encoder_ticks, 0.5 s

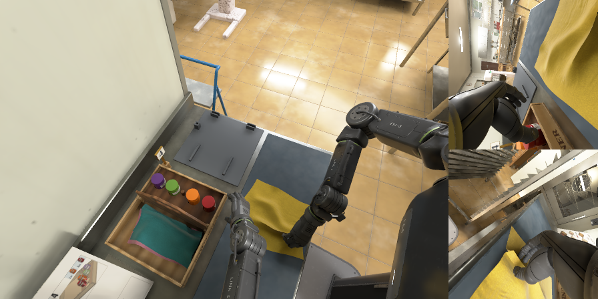R joints 47 42 -99 128 21 -45 0, 298 -5 21, 34 4 -94, -10 100 0, 15, tips 13 27 104, 18 53 105, 3 55 105, -11 52 102, -23 53 92. L joints 69 42 -97 111 31 -34 0, 510 41 102, 58 3 -82, -10 99 -3, 50, tips 12 -8 104, 18 -70 106, 3 -71 105, -11 -71 102, -23 -73 92. Torso joints 842. Base. Camera 391 239 857, 29 -44 -85, -86 -51 -3
2587,2523,918,3505,2284,1540,2046,15,13,27,104,18,53,105,3,55,105,-11,52,102,-23,53,92,2835,2524,941,3314,2399,1660,2046,50,12,-8,104,18,-70,106,3,-71,105,-11,-71,102,-23,-73,92,842,0,0,2048

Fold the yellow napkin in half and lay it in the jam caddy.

2587,2523,918,3505,2284,1540,2046,6,12,30,105,17,48,106,3,49,106,-11,45,102,-23,46,92,2835,2524,941,3314,2399,1660,2046,50,12,-8,104,18,-70,106,3,-71,105,-11,-71,102,-23,-73,92,842,0,0,2048
